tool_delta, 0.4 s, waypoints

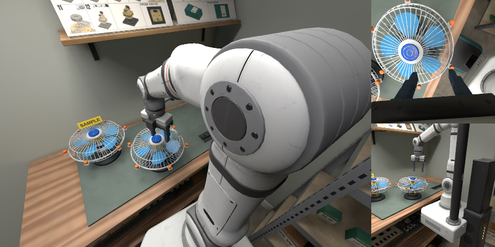R -105 430 400, 0 100 1, 87 0 -49, 61. Base. Camera 707, 0 67 74, 100 0 0

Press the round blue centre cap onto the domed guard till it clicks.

R468556486500500500500 B500500500
